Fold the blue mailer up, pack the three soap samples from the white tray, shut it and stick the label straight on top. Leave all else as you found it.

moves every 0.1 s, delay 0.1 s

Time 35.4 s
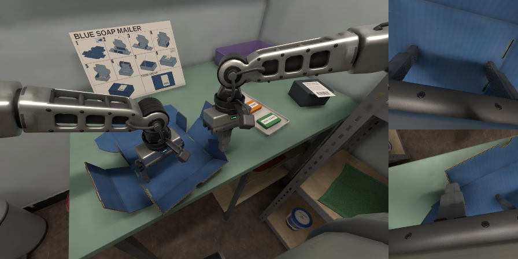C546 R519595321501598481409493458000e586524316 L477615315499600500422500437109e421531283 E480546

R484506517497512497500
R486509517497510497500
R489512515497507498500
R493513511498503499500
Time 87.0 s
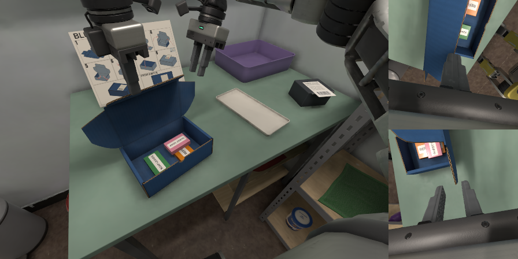C546 R502561365474594478438502578028e561514321 L470555322501600499563499422000e424489268 E480546

L503524496
L501524499
L499523501
L499515502
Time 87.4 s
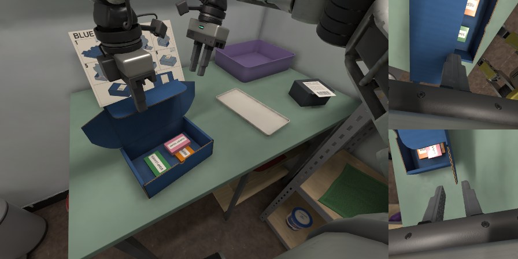C546 R502561365474594478438501578028e560514321 L471564321501600499563498422000e423493270 E480546

L499504501
L500488500e502493496
L500474500e503488493
L498468503e503489493
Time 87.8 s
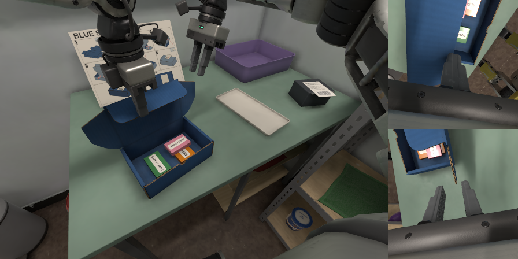C546 R502562365474594478438501578028e560514321 L471560321501600499563499422000e423490269 E480546

L495468507
L494468507
L492469504501500499510
L475480494504500496500
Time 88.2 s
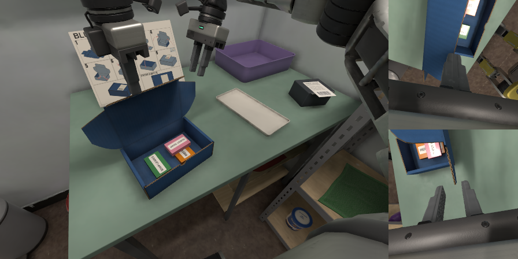C546 R502562365474594477438502578028e560514321 L468546323501600499563499422006e424487266 E480546

L456493484507500492513
L446500478508500490500e438504456
L447502477508500489508e442510452
L452509480508500489500
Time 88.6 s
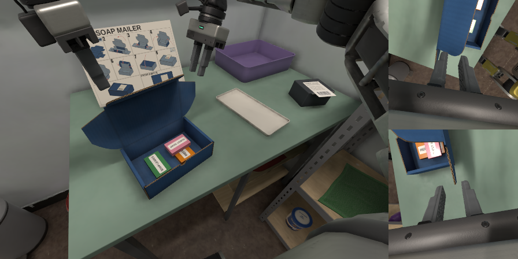C546 R502561365474594477438502578028e561514321 L447544315515598511562499422027e400489249 E480546

L457520485508500490500
L475538495506500492500
L493548504504500495500
L502534505
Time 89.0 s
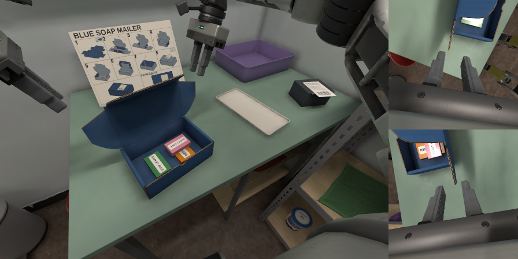C546 R502561365474594478438501578028e561514321 L436559312527594520562499422027e386500239 E480546

L501512502
R500500499
hold
R499502500 L501501500
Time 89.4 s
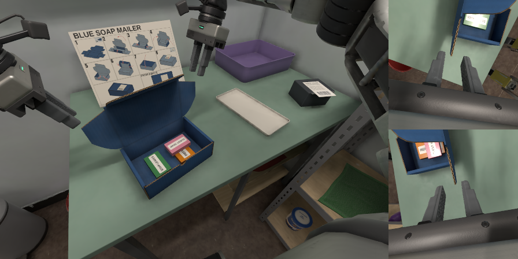C546 R502561365474594478438501578028e561514321 L436562313527594520562499422027e385502240 E480546

R497510498 L503510502e502499504
R494520495 L505520505499500499500e503503509
R493525495499500499500 L506524507e503506512
R493523496 L506523506
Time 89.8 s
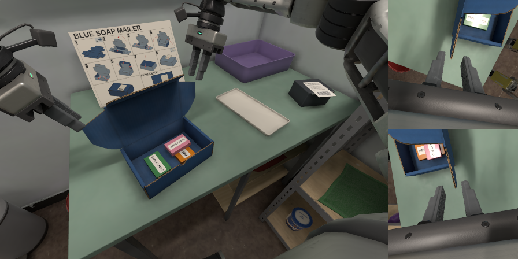C546 R500568364474594477438502578028e561517321 L438569315528594519562497422027e386503243 E480546

R495513497 L504514503500500499500
R499505499
hold
R500500500500500500472 L500499500500500500473
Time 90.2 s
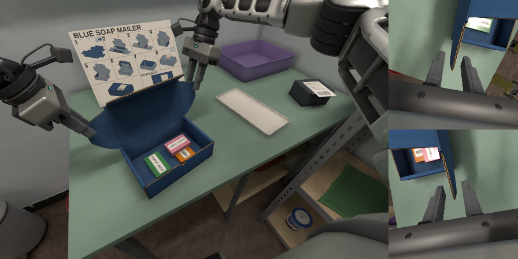C546 R499572363475594477438503578028e560518322 L439572315529594519562497422027e386504245 E480546

hold
hold
hold
hold
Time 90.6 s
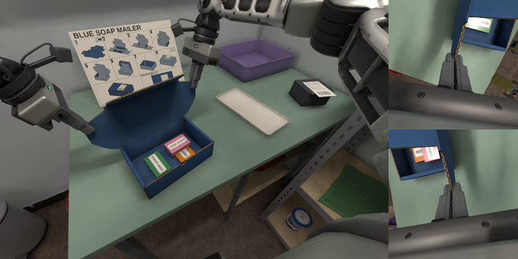C546 R499572363475594477438503578002e560518322 L439572315529594519562497422001e386504245 E480546

hold
R502499496500513500500 L503500497500487500500
R504499492501526499500 L507500495499474501500
R503499491501530500500 L508500495499469501500
R500500493501530500500 L508500498499469501500e510486504
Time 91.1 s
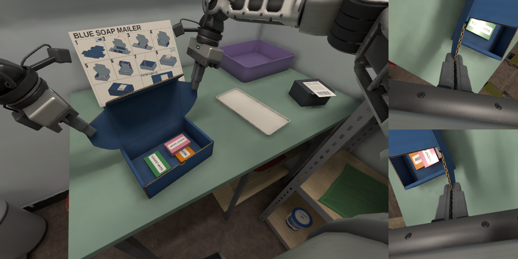C546 R500572360469594487469503595002e569516320 L441572314519594528586498449002e388499244 E480546

R497499494500531499500 L507500502499469500500e512488508
R495499494500531499500 L507500504499469500500e513492512
R492500496500531499500 L506500507499469501500e516491515
R489500498501531500500 L505500510499469500500e521488518
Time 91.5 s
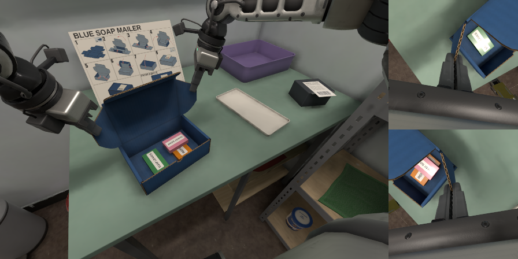C546 R498572358468595501510502599002e574511317 L444572315506595532599498487001e394494248 E480546

R486499500501530499500 L503500513499469500500
R484499501501530499500 L502500516499469500500
R482500504501531500500e477483499 L501500519499469500500
R480500506501531500500e471483499 L499500521499469500500
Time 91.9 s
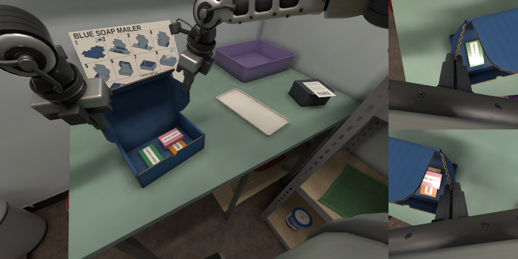C546 R492572359473595516553501585002e568504316 L444572321490595530594499533002e405490256 E480546

R477500509501530500500e464486500 L498500524500470500500
R477501510502528500500e467493501 L496501524501472501500
R485504507506518505500e489501502 L497504515506482504500e518501513
R496507502511507509500e514506501 L500508505511494508500e509500506
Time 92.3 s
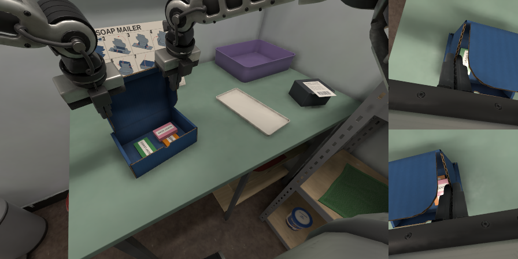C546 R483573362478592531581500558002e557501316 L443573330474592529575500567002e416490264 E480546

R502510499513501511500e524509501 L502510499513500510500e506501504
R501511500513500511500e523512502 L501511499513500511500e506504506
R501512500513500511500e522517503 L500513498513500511500e507507509
R502514498513500511500e522523504 L501514498513500510500e508510512
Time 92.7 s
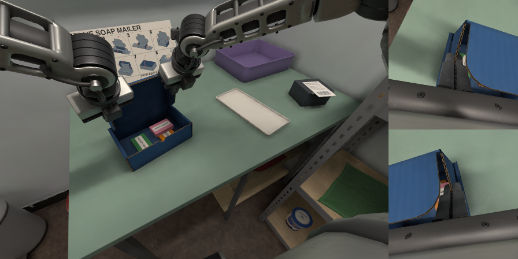C546 R483576362465581547581501558002e567506317 L443577330461581544575499566001e419491267 E480546

R503515496513500510500e522530504 L502515496513500510500e509515515
R504516496512500510500 L504516495513500510500e510520517
R505517495512500510500 L505517494513500510500e512524519
R505516494511500509514 L505516494511500509500e512526518
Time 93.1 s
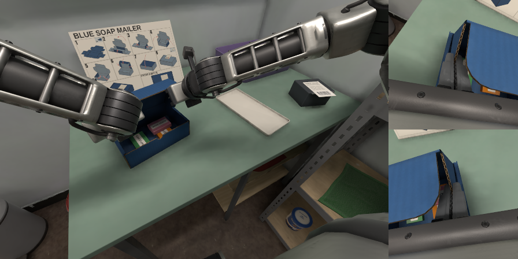C546 R485583359451559564581503559002e577520318 L445583328448559562575497566002e424499274 E480546

R503510496506500505500 L504511495506500505500e506518511
hold
R500500500499500500500
R501499498499499499500
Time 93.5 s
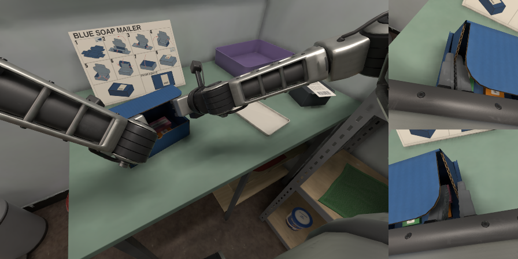C546 R486585359449556566581503559016e580525318 L446584327446555564575497566001e427503277 E480546

R508493492499497497500e514499494
R516487487499493494500e524493488
R522487493499485488503e525477484
R522490502498478484507e517462483
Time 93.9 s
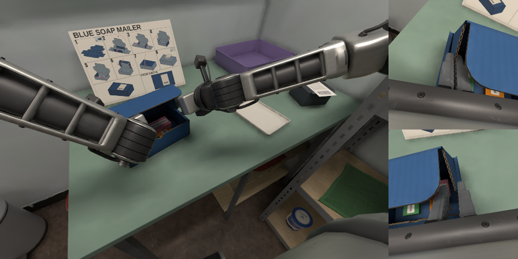C546 R493580355447563556569494572023e587521313 L446584327446555564575497566001e426503277 E480546

R517492506498478484500
R512491506499481486500e497465490 L500502500499500499500
R510491506499483487510e497476493
R507489506499482487500e497491498
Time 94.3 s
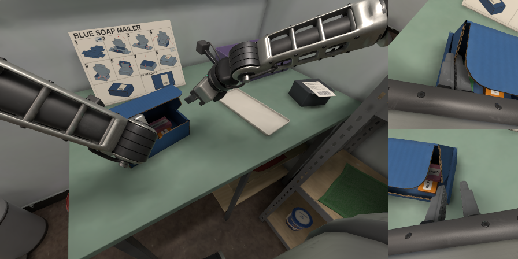C546 R498577358447574542548485587033e588507309 L446584327446555564575497566001e427503277 E480546

R502487504498481486500e497503503
R498484502498479485512e493507507
R496480502498476483500
R492477501498474481511
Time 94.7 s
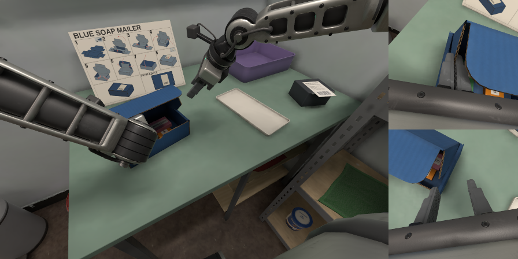C546 R498568359457588522509480598056e584508311 L446584327446555564575497566001e426503277 E480546

R487477499498473480500
R481480497498473480510
R472484493498473481500
R462488487498474481506
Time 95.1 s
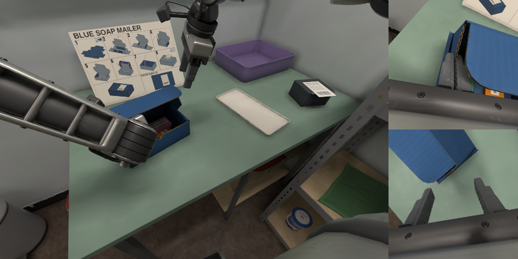C546 R488560357479598505465487593072e564503316 L446584327446555564575497566001e427503277 E480546

R453495481499476482500
R451502480499480485503
R460511484499485489500
R474519490499490493500
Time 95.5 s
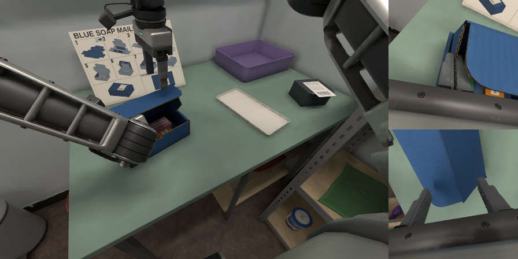C546 R471561350497600500441498581075e536504316 L446585327446555564575497566001e427503277 E480546

R489524496500495497500
R497522499e496505501
R500512501e500501500
R500503500
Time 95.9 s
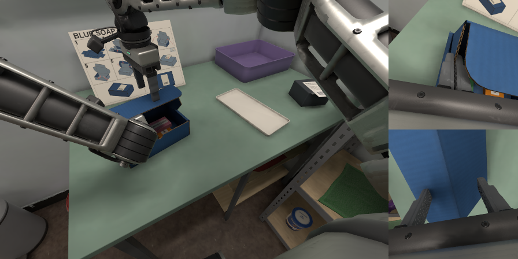C546 R467569349500600500437500578075e531507316 L446584327446555564575497566001e427503277 E480546

hold
hold
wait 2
R499501501
hold
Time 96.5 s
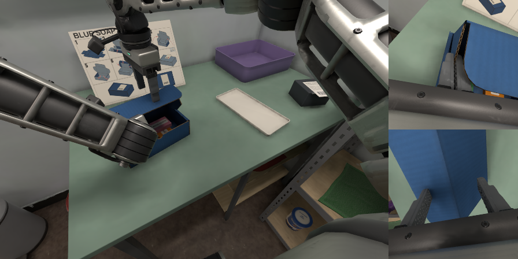C546 R467569349500600500438500578075e532507316 L446584327446555564575497566001e427503277 E480546

hold
L500502500499500499514
hold
R500501501
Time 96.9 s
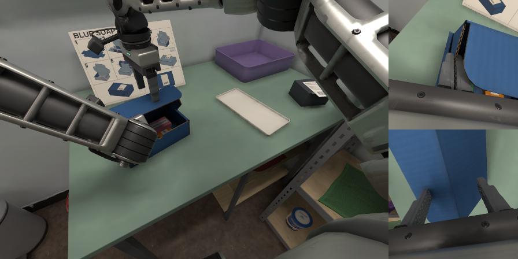C546 R467569349500600500438500578075e531507316 L446585327446555564575497566016e427503277 E480546

hold
L500500499
L504494491498501497500e489499496
L508486480497501493507e479498491
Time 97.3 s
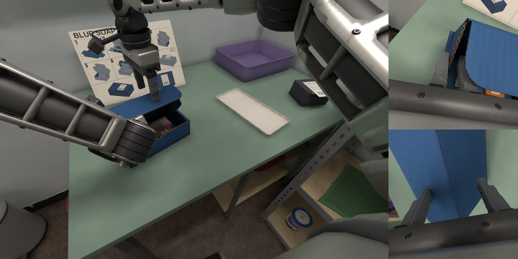C546 R467569349500600500438500578075e531507316 L447584325448557563576496565015e424503276 E480546

L500486473494499485500
L487490473490497476512
L482496481490491471500
L484502491492484471512
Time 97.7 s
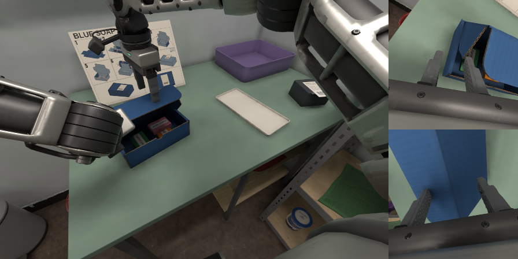C546 R468569349500600500438500578075e532507317 L444580315466578553568481571034e403501264 E480546

R500501500 L488506500493478473500
L490507505494476475512
L492507506495475476500e483514488
L492508507495475476512e485514489
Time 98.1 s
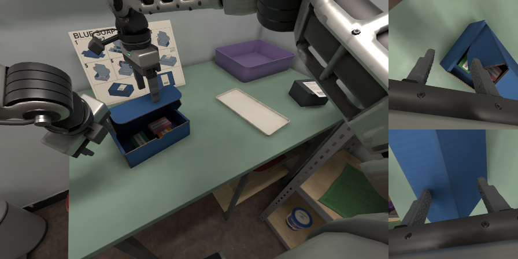C546 R467569349500600500438500578075e532507316 L439583316486593535523469592070e392508256 E480546

L493507509495475476500e486516490
L493508509494475476512e487517491
L494507509494475476500
L494506509495475477510
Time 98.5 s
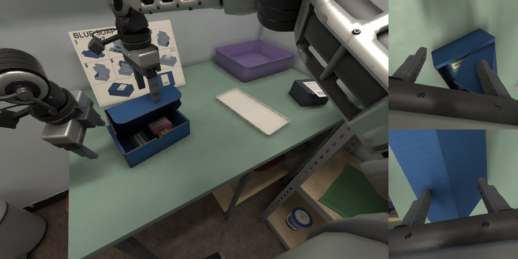C546 R467569349500600500438500578075e532507316 L436586320509596525477478595093e387515252 E480546

L494507510495476478500
L496508510496478479506
L499509511496481482500
L501510511497485486500
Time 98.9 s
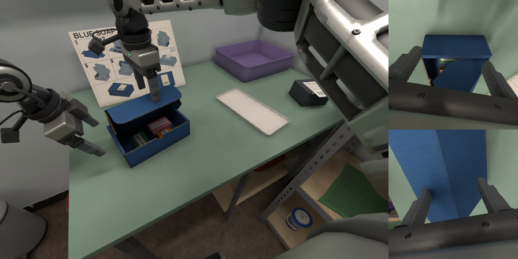C546 R468569349500600500438500578075e532507316 L435589324528593524447494584098e383523250 E480546

L507514512498490491500
L513520513499495496500
L513523510
L506522505
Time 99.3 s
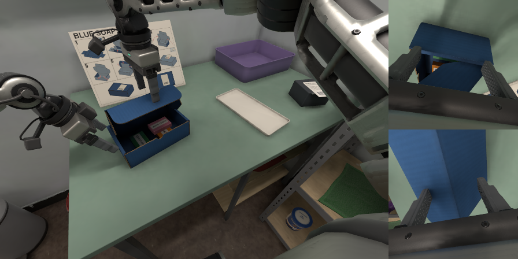C546 R467569349500600500438500578075e531507316 L439597329533591526439500579098e386528255 E480546

R500506500498501498500 L501514501501500500500
R500515501496501496496 L499512499
R500521501496501497500 L499512499499500501500
R500521500497501498500
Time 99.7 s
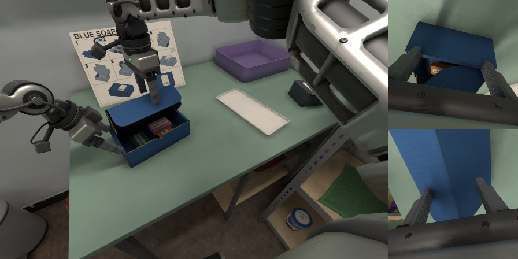C546 R468575349504600495439506579071e528511317 L439598330535590527438500579098e385529255 E480546

R501521499499500499500
R502522498501500501500
R502521498503500503500
R502520498505500504500
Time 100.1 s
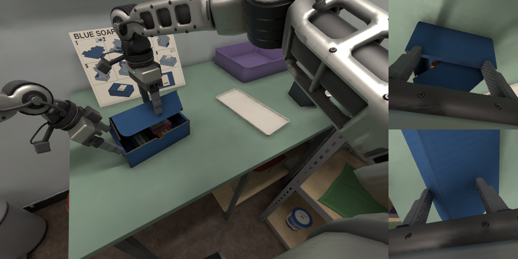C546 R469582347503600496439505579071e530513319 L439598330535590527438500579098e385530255 E480546

R501515500504500503500
R500507501502500502500
hold
hold
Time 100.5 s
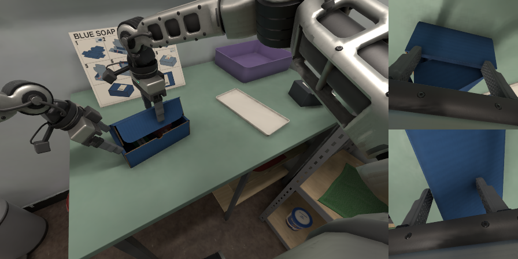C546 R469585347500600499439501579071e533513319 L439598330535590527438500579098e385530255 E480546

R501509502503501502503
R503515501505501503505
R503517501506500504500
R503516502506500505500
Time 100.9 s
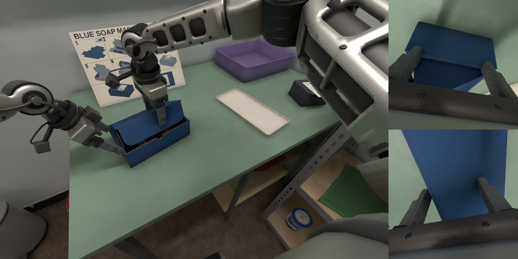C546 R470589346495600507439491579077e537513320 L439598330535590527438500579098e385530255 E480546

R503516501506501505500
R503516500505501504500
R504514498499500499500
R505512497493500495503
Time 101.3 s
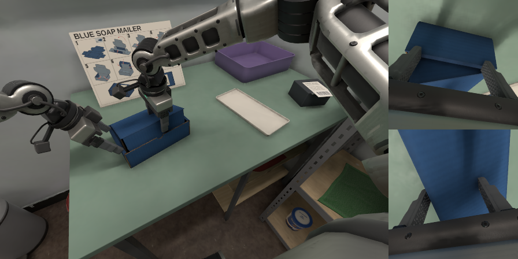C546 R471593345490599512440484578077e540512321 L439598330535590527438500579098e385530255 E480546

R506512495490500492500
R506511495490501492500
R504511496
R502510497497500498500
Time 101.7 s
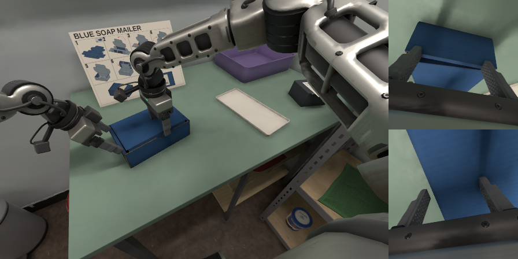C546 R473597343499600501440498580081e537517321 L439598330535590527438500579098e385529255 E480546

R502508498
hold
hold
R503484500499500498500e500488497
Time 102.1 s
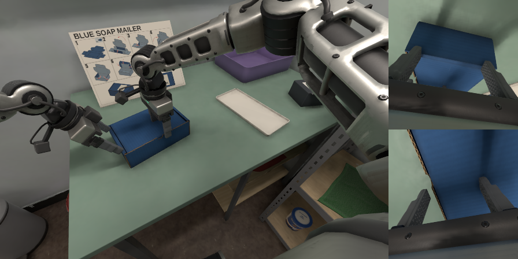C546 R473598343499600501440498580081e537517321 L439598330535590527438500579098e385529255 E480546

R508467502500501497492
R526466512506506496500
R548479522512510494490
R562489527515512492500e539481496
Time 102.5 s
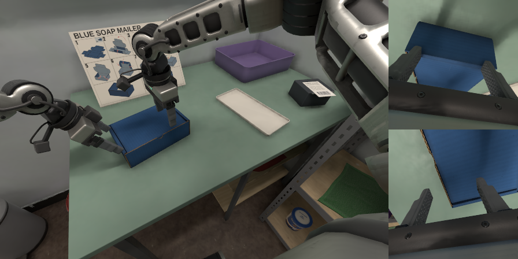C546 R485586348505599510446494584065e545506319 L439597330535590527438500579098e385529255 E480546

R565494527516513491492e542493498
R566495527516514491500e544503499
R566495528517514491492e543511499
R566495527517514491500e542514497
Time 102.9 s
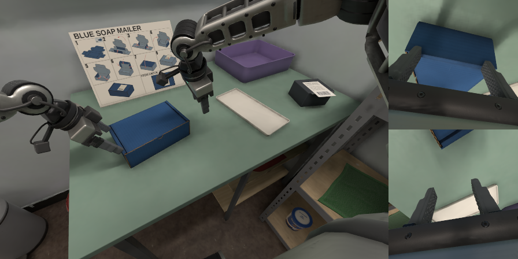C546 R513583359522592531462478590049e564507318 L439597330535590527438500579098e385529255 E480546

R566495526517514491494e539514495
R567495525516513491500e538516493
R568497524516513491496e538521491
R568499521515513491500e536521489
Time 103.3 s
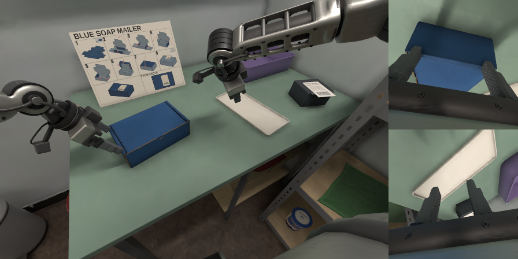C546 R543580369541579546476460589039e582514315 L439598330535590527438500579098e385530255 E480546

R568501517514512492500e535521486
R569504514514511492500e534518483
R569506511513510493496e532519481
R568506510512510493500
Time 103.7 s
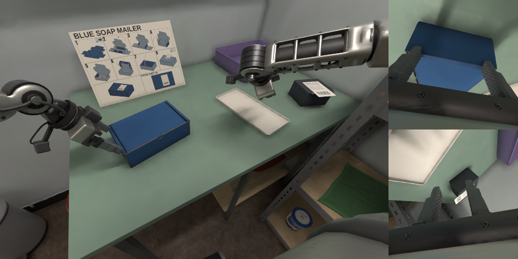C546 R573581375557563553485445582035e597522307 L439597330535590527438500579098e385529255 E480546

R568507509512510493500
R568508509512510493500
R568508508512510493497
R568507508512510493500e516517485
